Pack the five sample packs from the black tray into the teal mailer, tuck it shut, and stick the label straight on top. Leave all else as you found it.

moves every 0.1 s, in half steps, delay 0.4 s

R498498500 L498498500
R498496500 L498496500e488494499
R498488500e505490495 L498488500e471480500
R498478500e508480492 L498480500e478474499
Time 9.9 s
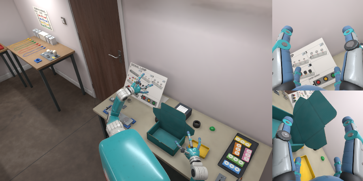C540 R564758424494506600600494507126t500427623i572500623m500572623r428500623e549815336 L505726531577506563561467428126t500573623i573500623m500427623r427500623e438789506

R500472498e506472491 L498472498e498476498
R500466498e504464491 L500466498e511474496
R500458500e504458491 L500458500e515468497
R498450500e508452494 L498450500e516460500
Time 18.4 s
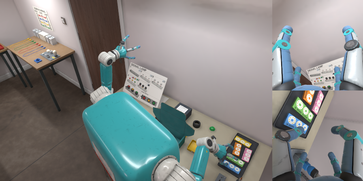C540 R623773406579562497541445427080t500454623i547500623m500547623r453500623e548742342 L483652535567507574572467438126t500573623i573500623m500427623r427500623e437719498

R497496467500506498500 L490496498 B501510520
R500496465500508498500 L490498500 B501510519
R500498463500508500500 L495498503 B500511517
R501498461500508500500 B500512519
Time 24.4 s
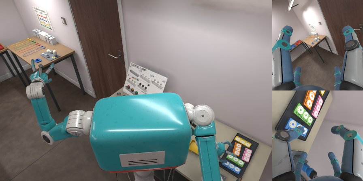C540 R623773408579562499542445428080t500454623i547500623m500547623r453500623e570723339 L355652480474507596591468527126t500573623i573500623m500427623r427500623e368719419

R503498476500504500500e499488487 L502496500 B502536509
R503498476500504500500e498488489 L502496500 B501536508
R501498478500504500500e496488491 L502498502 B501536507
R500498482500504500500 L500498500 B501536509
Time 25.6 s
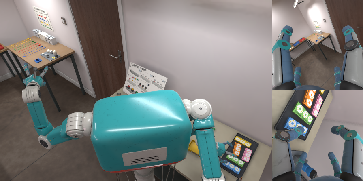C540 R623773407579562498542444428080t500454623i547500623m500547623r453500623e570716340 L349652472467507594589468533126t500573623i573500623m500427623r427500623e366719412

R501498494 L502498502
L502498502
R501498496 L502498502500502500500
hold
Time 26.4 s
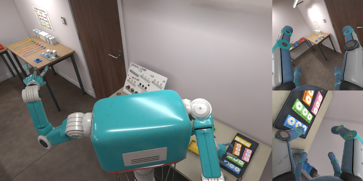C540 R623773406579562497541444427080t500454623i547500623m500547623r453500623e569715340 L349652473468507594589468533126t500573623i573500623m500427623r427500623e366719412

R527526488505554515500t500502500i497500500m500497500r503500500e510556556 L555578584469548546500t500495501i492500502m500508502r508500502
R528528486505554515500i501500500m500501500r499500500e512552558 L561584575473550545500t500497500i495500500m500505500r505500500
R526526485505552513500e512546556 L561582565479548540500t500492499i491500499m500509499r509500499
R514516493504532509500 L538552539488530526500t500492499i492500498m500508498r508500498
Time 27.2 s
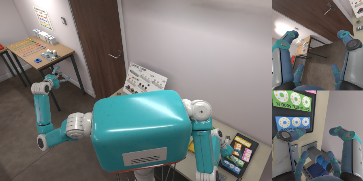C540 R631783400554574460500453412072t500457623i542500623m500542623r458500623e570731356 L368678499507534594597519486105t500559624i559500624m500441624r441500624e366719409

hold
R502496502 L500496500t500492500i492500500m500508500r508500500
L500494500t500500499i499500500m500501500r501500500
Lt500495500i492500500m500508500r508500500
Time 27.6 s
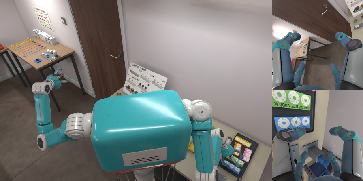C540 R631783400553575460500453412072t500457623i543500623m500543623r457500623e571732358 L368679499509534593596521483099t500558624i555500624m500445624r445500624e365719409

Lt500501500i504500500m500496500r496500500
hold
hold
R514524503498502500500i499500500m500499500r501500500 L530540521494524517500t500498500i499500500m500501500r501500500
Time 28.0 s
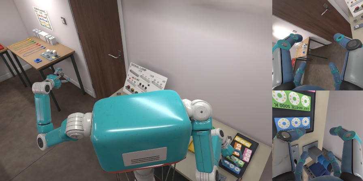C540 R631783400553575460500453412072t500457623i543500623m500543623r457500623e571732358 L368678500509534593596520483091t500554623i551500624m500449624r449500624e365719409

R527552506498504500500t500501500 L562584543488546534500t500494500i491500500m500509500r509500500
R531562509t500505499i493500499m500493499r507500499 L577600548489556539500t500495500i498500500m500502500r502500500
R527556508500502498500t500501500i499500500m500499500r501500500e521512525 L579596540492556535500t500492500i492500500m500508500r508500500
R520546502 L577598530495556532500t500491500i489500500m500511500r511500500
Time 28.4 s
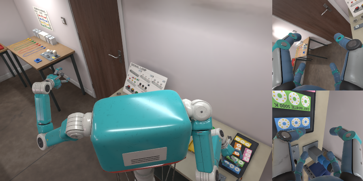C540 R632783400553575460500453412072t500457623i543500623m500543623r457500623e571732358 L369679500510535593596522482094t500554624i554500624m500446624r446500624e365719409

R512538501 L581600522500558529500
R506530501 L585602515504560528500t500493499i488500499m500512499r512500499
R502524500 L584600509507558524500t500488499i489500499m500511499r511500499
R500516500 L578594501508554520500t500496499i496500499m500504499r504500499
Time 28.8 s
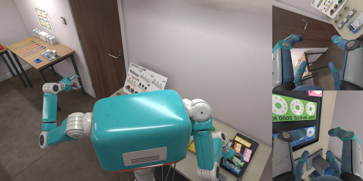C540 R638796402553574458497452412067t500460623i540500623m500539623r460500623e574736364 L386702510534549580571542444079t500546624i547500624m500453624r453500624e367720410

R498510500t500504500i496500500m500496500r504500500 L569582495507548516500t500493499i491500498m500510498r509500498
R498508500t500505500i495500500m500495500r504500500 L544550494504530509500t500496500i497500500m500503500r503500500
R496508499t500508500i491500500m500491500r508500500 Li495500499m500505499r505500499
R495506497t500499500i488500500m500488500r499500500 Lt500499501i500500501m500499501r500500501
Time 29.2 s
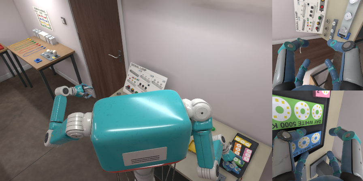C540 R639803402553574458497452412069t500459623i541500623m500541623r460500623e575737367 L404724513555555562533554422054t500534623i533500623m500467623r467500623e371723414

R495506497500502502500t500501500i498500500m500498500r502500500 Lt500498500i496500500m500504500r504500500
Rt500506499i495500498m500495498r509500498 Lt500493498i490500498m500510498r510500498
Rt500510498i491500496m500491496r515500496 Lt500499500i501500501m500499501r499500501
R497506497t500511498i488500496m500488496r518500496 Li504500501m500496501r496500501
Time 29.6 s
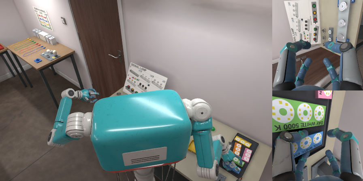C540 R639804403553574459497453412057t500464623i535500623m500535623r464500623e575738368 L412734512563558553515557419044t500530623i528500622m500472622r472500622e374725416

Rt500511497 Lt500503501
Ri496500499m500496499
hold
L502498498
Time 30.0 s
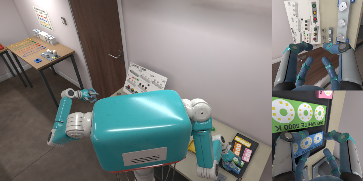C540 R638804403553574459497453412050t500465623i528500621m500528621r464500623e575738368 L412733512562558553515557419035t500526622i523500622m500477622r477500622e374725416

hold
hold
hold
R495478497498498502500
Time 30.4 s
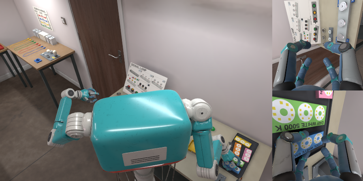C540 R638804403553574459497453412041t500466622i520500619m500520619r465500623e575738368 L412733512562558553515557419044t500529623i529500623m500471623r471500623e374725416

R490448500497496503500e499488477
R478414507496492507500e501482469
R458400515495484513500e497480467
R426412518486472517500e491482469
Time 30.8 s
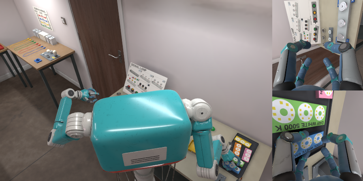C540 R638804403553574458497453412041t500465622i520500619m500520619r465500623e575738368 L412733512562558553515557419044t500529623i529500623m500471623r471500623e374725416

R402438515475464519500e485484474
R389476502467462511500e466490480
R385508493461460501500e424498491
R380520504466456498500e412500499
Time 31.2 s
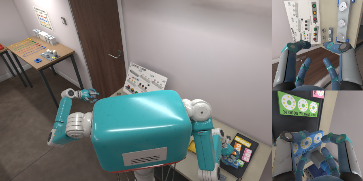C540 R631786405551576461508450414041t500465622i520500619m500520619r465500623e574734362 L412733512562558553515557419044t500529623i529500623m500471623r471500623e374725416

R377516526475456501500e449498501
R381506547487456505500e480502506
R390496561496458509500e499510514
R394490571503460513500e501516523
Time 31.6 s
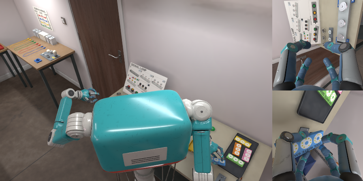C540 R608782406559569459534432435041t500465622i520500619m500520619r465500623e566732357 L412733512562558553515557419044t500529623i529500623m500471623r471500623e374726416

R397486575509460514500e494518527
R402482581511460517500e489520532
R405480585512460519500e485522540
R407480586514462520500e484522544
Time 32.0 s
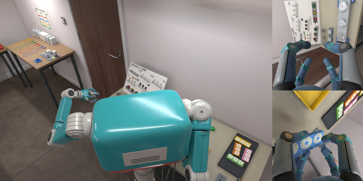C540 R582783417567569474555430455041t500465622i520500619m500520619r465500623e559733359 L412733512562558553515557420044t500529623i529500623m500471623r471500623e374725416

R409482586514464520500e494526552
R411484587514464520500e499528559
R412486589514462520500t500510498r517501495e492524562
R418492592514462520500e486520560
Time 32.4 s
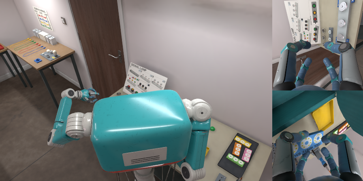C540 R561779435562579500575441470041t500465622i520500619m500520619r465500623e556737366 L412733512562558553515557419044t500529623i529500623m500471623r471500623e374725416

R424502592514466520500e488518561
R446516584511472515500e489512551
R473526566508480510500e492506535
R492520537
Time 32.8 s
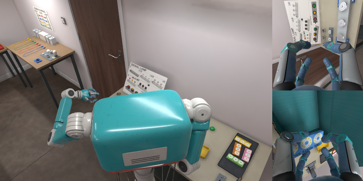C540 R543777452549584522587453485042t500465623i520500619m500520619r465500623e554743378 L412733512562558553515557419044t500529623i529500623m500471623r471500623e374725416

hold
hold
hold
R500498498
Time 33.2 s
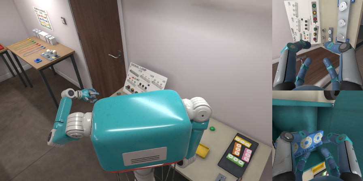C540 R530781471533587537593464501042t500465623i520500619m500520619r465500623e552745389 L412733512562558553515557419044t500529623i529500623m500471623r471500623e374725416

hold
R499498496
hold
hold
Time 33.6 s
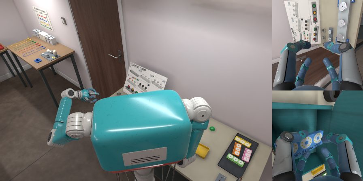C540 R530781471533587538593464501042t500465623i520500619m500520619r465500623e552746390 L412733512562558553515557419044t500529623i529500623m500471623r471500623e374725416

hold
R503530503500498502500
R506562508497498503500
R510574508497500503500
